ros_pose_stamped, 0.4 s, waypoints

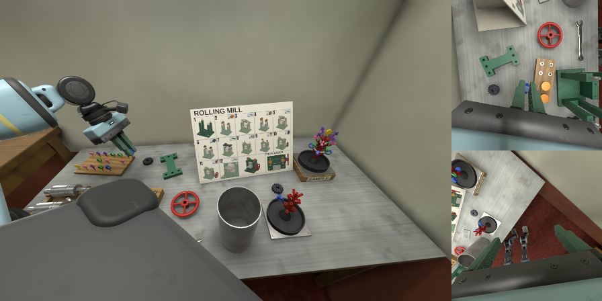R 535 -257 383, 0 0 -100, 0 -100 0, 110. L 294 544 181, 15 -30 -94, -91 -42 -1, 9. Base. Head 36 41. Camera 172 50 522, 61 44 -66, 59 -81 0
right_pose: {position: {x: 0.5353, y: -0.2573, z: 0.3831}, orientation: {x: 1.000, y: 0.001, z: 0.000, w: 0.000}}
right_gripper: {position: 0.1100}
left_pose: {position: {x: 0.2936, y: 0.5436, z: 0.1810}, orientation: {x: 0.831, y: -0.530, z: 0.143, w: 0.087}}
left_gripper: {position: 0.0088}
base: {forward: 0.0000, left: 0.0000, turn_left: 0.000}
head: {pan: 0.630, tilt: 0.717}

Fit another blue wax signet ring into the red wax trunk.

right_pose: {position: {x: 0.5352, y: -0.2572, z: 0.3841}, orientation: {x: 1.000, y: 0.001, z: 0.001, w: 0.000}}
left_pose: {position: {x: 0.3387, y: 0.3975, z: 0.1987}, orientation: {x: 0.803, y: -0.585, z: 0.090, w: 0.064}}
left_gripper: {position: 0.0061}
base: {forward: -0.0001, left: 0.0000, turn_left: 0.000}
